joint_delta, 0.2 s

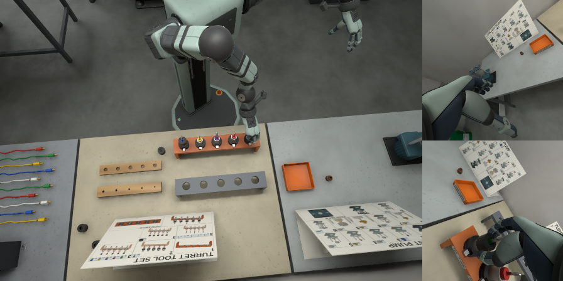R joints 130 -6 35 118 48 14 40, 472 -94 150, -1 -1 -100, 95 -31 0, 37, tips 12 15 104, 20 64 105, 5 64 105, -8 34 53. L joints 156 -14 -59 124 -56 -11 -15, 429 346 354, 0 0 -100, -100 0 0, 81, tips 13 10 103, 18 -89 104, 3 -89 105, -11 -90 102. Torso joints 760. Base. Camera 664 -445 1087, -27 20 -94, 60 80 0

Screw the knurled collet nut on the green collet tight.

R523593425547287603156501t500500500i500500500m500500500r500500502 L501499500499500499501500 B500500500
